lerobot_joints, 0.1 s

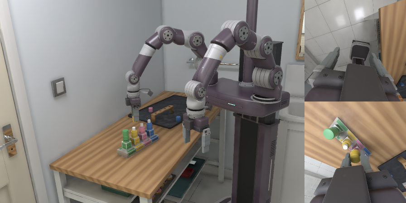R joints 18 28 35 81 -1 35 1, 460 -320 169, 0 -1 -100, -32 -95 1, 30. L joints -2 29 23 89 0 39 2, 483 172 212, 0 0 -100, 0 -100 0, 94. Torso joints 793. Base. Camera 1182 910 742, -53 -78 -32, -82 58 -5
{"right_j1.pos": 18.0, "right_j2.pos": 28.4, "right_j3.pos": 35.2, "right_j4.pos": 81.1, "right_j5.pos": -0.8, "right_j6.pos": 34.9, "right_j7.pos": 1.4, "right_grip.pos": 32, "left_j1.pos": -2.3, "left_j2.pos": 29.3, "left_j3.pos": 22.5, "left_j4.pos": 89.3, "left_j5.pos": -0.2, "left_j6.pos": 38.9, "left_j7.pos": 2.4, "left_grip.pos": 100, "t1.pos": 792.8, "forward.pos": 0.0, "left.pos": 0.0, "turn_left.pos": 0.0}

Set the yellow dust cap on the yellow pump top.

{"right_j1.pos": 14.7, "right_j2.pos": 31.7, "right_j3.pos": 33.6, "right_j4.pos": 77.5, "right_j5.pos": -0.1, "right_j6.pos": 36.6, "right_j7.pos": 0.1, "right_grip.pos": 26, "left_j1.pos": -2.2, "left_j2.pos": 29.3, "left_j3.pos": 22.6, "left_j4.pos": 89.3, "left_j5.pos": -0.1, "left_j6.pos": 38.9, "left_j7.pos": 2.3, "left_grip.pos": 100, "t1.pos": 792.8, "forward.pos": 0.0, "left.pos": 0.1, "turn_left.pos": 0.0}
